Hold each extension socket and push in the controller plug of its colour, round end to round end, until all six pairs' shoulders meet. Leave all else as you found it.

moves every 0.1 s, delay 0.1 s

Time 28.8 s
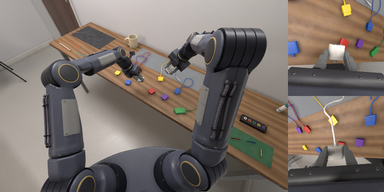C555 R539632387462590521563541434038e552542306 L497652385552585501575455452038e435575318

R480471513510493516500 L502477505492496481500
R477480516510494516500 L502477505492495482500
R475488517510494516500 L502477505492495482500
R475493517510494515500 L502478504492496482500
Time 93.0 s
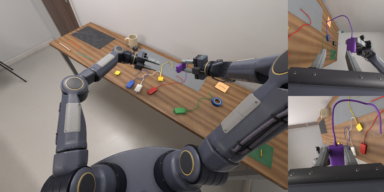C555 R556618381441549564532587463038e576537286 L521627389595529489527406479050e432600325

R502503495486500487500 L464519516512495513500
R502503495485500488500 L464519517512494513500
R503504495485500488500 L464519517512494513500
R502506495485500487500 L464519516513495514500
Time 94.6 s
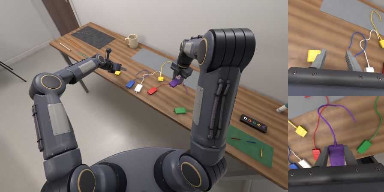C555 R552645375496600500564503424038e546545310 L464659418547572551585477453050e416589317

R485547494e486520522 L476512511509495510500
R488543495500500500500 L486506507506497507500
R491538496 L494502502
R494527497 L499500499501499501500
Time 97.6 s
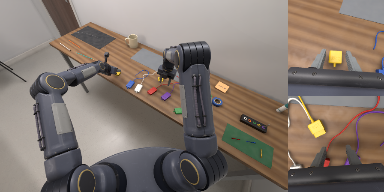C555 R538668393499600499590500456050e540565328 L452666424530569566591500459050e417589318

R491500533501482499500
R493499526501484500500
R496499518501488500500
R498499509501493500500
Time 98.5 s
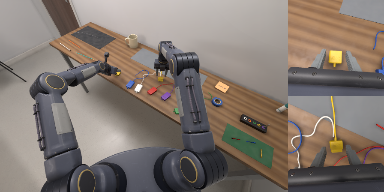C555 R534668409500600500599500486050e540579336 L452666424530569566591500459050e417589317

hold
R501500498
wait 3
R500507499 L500507499
R500516499 L500515499
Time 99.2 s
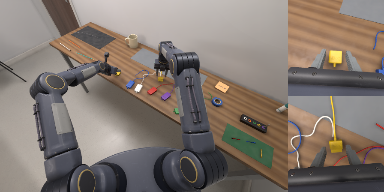C555 R534668409500600500599500486050e540579336 L452666424530569566591500459050e417589317

R500520499 L500519499
R500515499 L500515499
R500510498 L500510498
R500506499 L500506498
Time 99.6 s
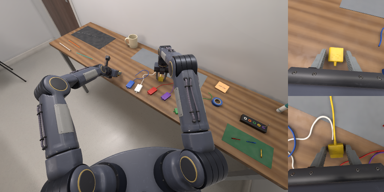C555 R534676409500600500599500486050e539583337 L452674424530569566591500459050e417594319

R500502499 L500502499
hold
hold
R500499499500500500477 L500499499500500500477
hold
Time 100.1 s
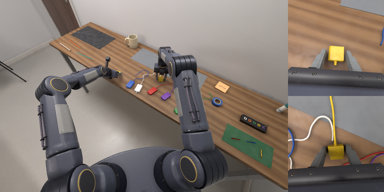C555 R534677409500600500599500486050e539584338 L452675424530569566591500459050e417595319

hold
hold
hold
hold
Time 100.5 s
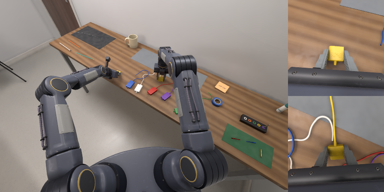C555 R534677409500600500599500486038e539584338 L451675424530569566591500459038e417595319

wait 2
R501488497 L501489498
R501475495500501500500 L502478498
R504461491500505500500 L508467495500502500500
R507456486500510500500 L517465491500506500500
R510453482500514500500 L527464487500508500500
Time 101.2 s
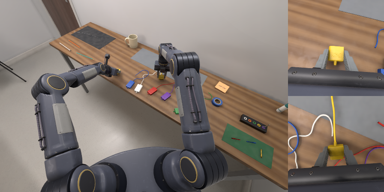C555 R534670408500600500599500485038e540577335 L452669423530569566591500459038e417589317

R510452481500517500500 L535465483500510500500
R509452483500518500500 L538465482500510500500e503481493
R507451486500518500500 L538465482500510500500
R502450493500518500500 L538464482500510500500
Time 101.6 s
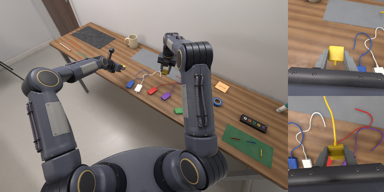C555 R539649401500600500592500462038e542562327 L465653417538569561585500447038e418580314

R497450500499518500500 L538464482500511500500
R488453508499518500500 L537465482500511500500
R479458514500517500500 L537465482500510500500
R468466517500518500500 L538464481500510500500
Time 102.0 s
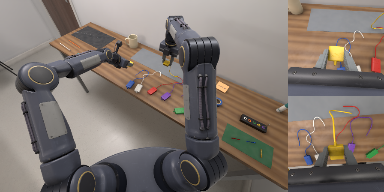C555 R537629401500600500580500439038e541558323 L481639410547570555576500435038e421572312

R463475515500517500500 L537465481500510500500
R463487509500515500500 L536466482500510499500
R466495502500512500500 L537465483500510499500
R474500498 L530472485500509500500
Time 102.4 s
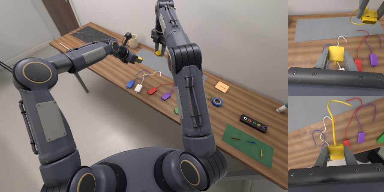C555 R524618407500600500563500422038e534568329 L496625403554569548566500425038e425566309

R483501497 L521480489500507500500
R493500497 L510490494500504500500
hold
L500499499
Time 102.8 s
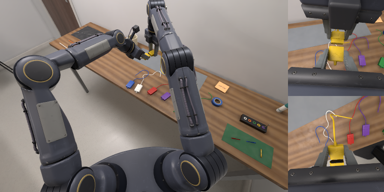C555 R516618406500600499558499419038e530571330 L506616399559569542558500419038e428564309

R500500498
hold
hold
hold
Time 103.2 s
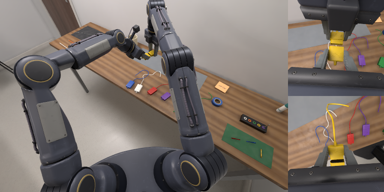C555 R516618406500600500559500419038e530570330 L506616399559569542558500419038e428564309

R500500497
hold
R500499498
hold
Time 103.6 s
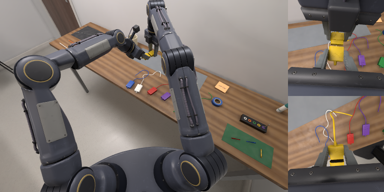C555 R516618406500600499559499419038e530570329 L506616399559569542558500419038e428564309

hold
hold
R498500496501501500500
R495500495502501499500
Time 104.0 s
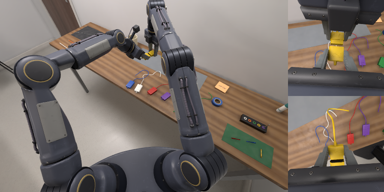C555 R516618406500600500559500419038e530570330 L506616399559569542558500419038e428564309

R495499495
R496499495
R497499496
R496499495
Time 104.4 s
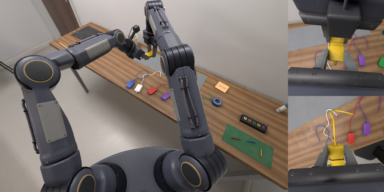C555 R514618405501600501558500418038e529566327 L506616399559569542558500419038e429564309

hold
hold
hold
R496499496499499502500 L502499501501500499500
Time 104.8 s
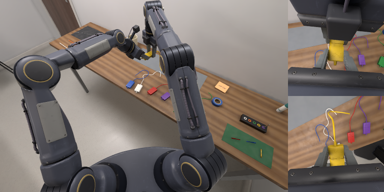C555 R513618404501600501558500418038e528566326 L505616399558570541558500418038e428564309

R493499494498499502500 L504498502501500498500
R490499492498499503500 L505498503502499498500
R489500490 L506498503502499498500
R489499490498499503500 L506498503
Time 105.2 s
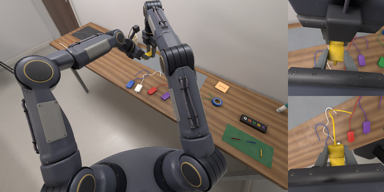C555 R512618404501600501558500418038e528566326 L506616399559569542558500418038e428564309

hold
R494500495499499502500 L504498503
R496499496500499501500 L502499501501499499500
R498499497500499500500 L500498500500499500500
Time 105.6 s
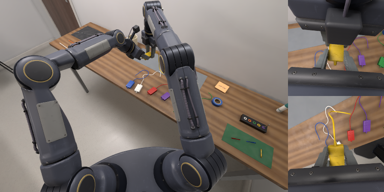C555 R512618403500600501558500418038e528565326 L506616399559569542558500418038e428564309

R500499499500499499500 L499499499
R502500499
R502500499501500499500 L500500499500500500500
hold
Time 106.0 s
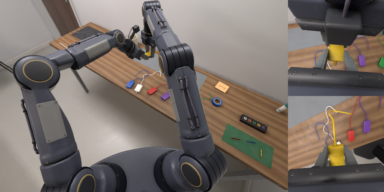C555 R511618403501600501558500419038e528565326 L505616399559569542558500419038e428564309

hold
R498499497498500503500 L501499500499500502500
R496499495497500506500 L504499502498500503500
R494498494497500506500 L506500504
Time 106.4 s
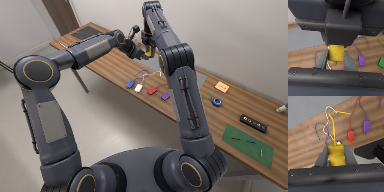C555 R512618403501600501558500419038e528565326 L506616399559569542558500419038e429564309

R492498493497499505500 L506499504501500499500
R490498492 L505500504
hold
R493497493499499502500 L504500502501499499500
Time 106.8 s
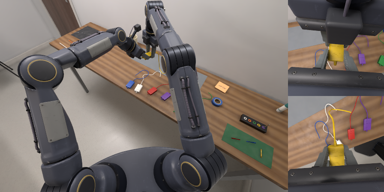C555 R512618403496600498557501418038e530566327 L506616399557572540557500418038e430564310

R495497495500499501500 L502500501500499500500
R498498497500499500500 L500500500500499501500
R500498499501499499500 L499501499499499501500
R501498499 L499501498
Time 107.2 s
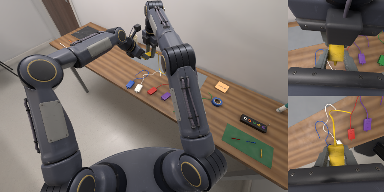C555 R511618403497600499558501418038e529566327 L506616399556572540557500418038e431564309

L499501498
R501498499
hold
R501498499501500500512
hold
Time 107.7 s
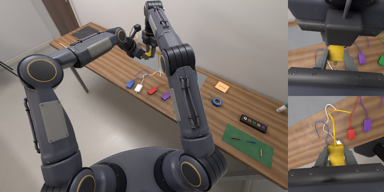C555 R511618403497600499558501419038e529566327 L506616399556572540558500418038e431564309

hold
R501498499
hold
hold
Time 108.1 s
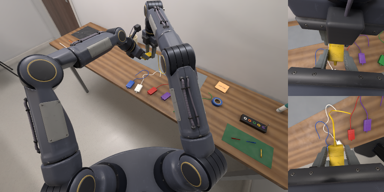C555 R512618403498600500558501419044e529565326 L505616399556573540558500418038e431564309

R500498498
R500489498
R501480498 L499499500
R508477493 L492499509
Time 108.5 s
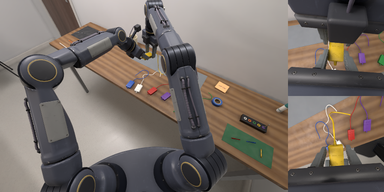C555 R512616403497600500558501419050e529565326 L505616399556573540558500418038e431564309

R516479487 L484499520500499500500
R524484480e508472479 L472499531500497500500
R529490475e510468474 L463499536501494500500
R533493472e514468472 L457499538501492499500
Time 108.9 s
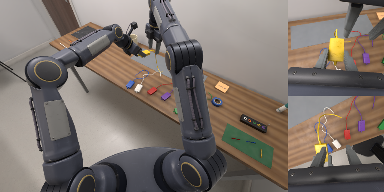C555 R517608399497600500558502419050e532558322 L499616406555573540559500419038e431568313

R532494473e517473475 L456500535502491499500
R526495478e514481482 L454507530501490499500
R518496485 L454516523501489500500
R509497492 L460530509501489500500
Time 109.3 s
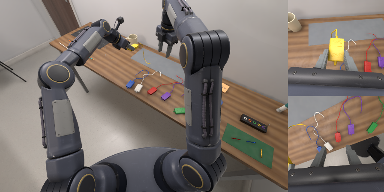C555 R529606390497600500558502419050e538546310 L483616420551572546567500426038e431577317

R503499496 L468542496502490499500
L473550490501490499500
L476552490501490499500
L480552493501490499500
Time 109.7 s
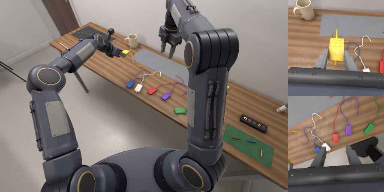C555 R532605387497600500558501419050e540545308 L468631423544571555577500437038e421578315

L480553496501490500500
L480553497501490500500
L481553496501490499500
L485545495501492499500
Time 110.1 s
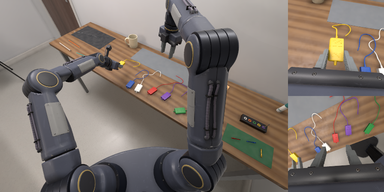C555 R532605387497600500558501419050e540545309 L458656421535570562587500450038e416583315

L489539495500494500500
L493526496500496500500
L496517496500498500512
L498506497
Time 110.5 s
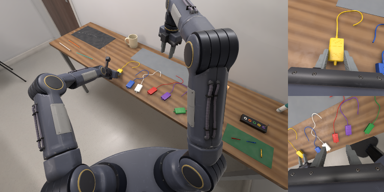C555 R532605387497600500558501419050e540545308 L453673419530569565591500458038e416590317

L500501498
hold
hold
hold
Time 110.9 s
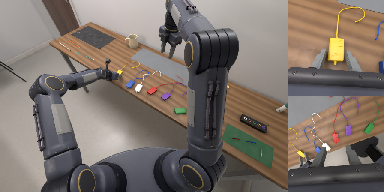C555 R532605387497600500558501419050e540545309 L452675419530569566591500459050e415591317

hold
hold
R500499500
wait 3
R501499498500500500520 L500489499
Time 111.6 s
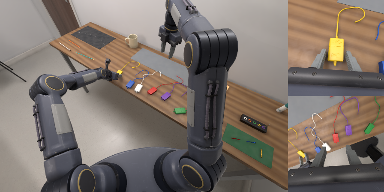C555 R532605388497600500558501419050e540545309 L452675419530569566591500459050e415591317

L498478498500500500520
L488467491
R500499499 L477464482
L472467479
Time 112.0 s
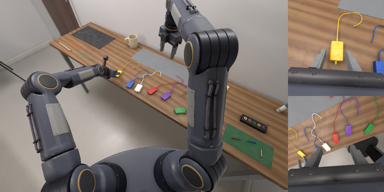C555 R532605387497600500558501419070e540545309 L451667418530569566591500459050e414585315

L476477481
L485487489
L494495495
hold
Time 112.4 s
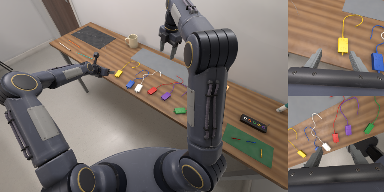C555 R532605388497600500558501419070e540545309 L441657411530569566591500459070e406577307

hold
hold
hold
hold
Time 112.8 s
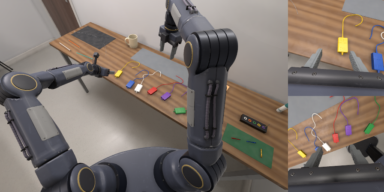C555 R532605388497600500558501419070e540545309 L441657411530569566591500459070e406577306

hold
hold
hold
hold
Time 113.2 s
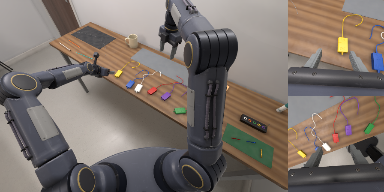C555 R532605388497600500558501419070e540545309 L441657411530569566591500459070e406577306

done
